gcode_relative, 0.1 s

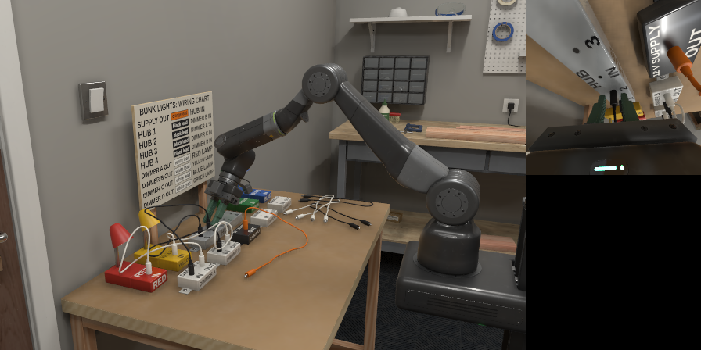R 731 33 56, 20 55 -81, -94 34 0, 27. Base. Camera 81 1183 567, 37 -89 -27, -92 -38 -1

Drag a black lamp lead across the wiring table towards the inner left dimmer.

G91 G1 X-4.6 Y-10.3 Z16.2 A-0.2 B0.1 C-0.3 S34.2
